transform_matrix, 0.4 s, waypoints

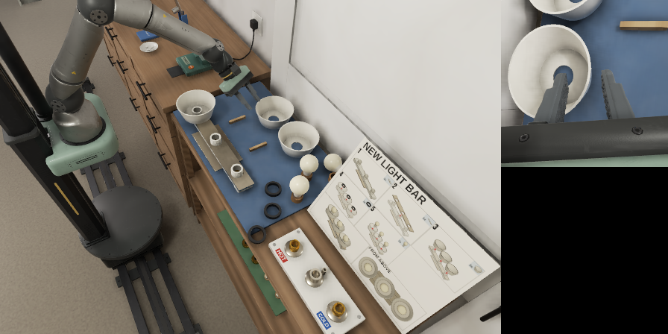R 612 -264 124, 39 -52 -76, -92 -25 -30, 34. Base. Camera 150 -1098 953, 30 55 -78, 88 -47 1
matrix: 0.035 -0.920 0.391 0.612 -0.816 -0.253 -0.520 -0.264 0.577 -0.301 -0.759 0.124; gripper: 0.034
base: 0.000 0.000 0.000

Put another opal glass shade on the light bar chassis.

matrix: 0.035 -0.919 0.392 0.639 -0.816 -0.252 -0.520 -0.299 0.577 -0.301 -0.759 0.053
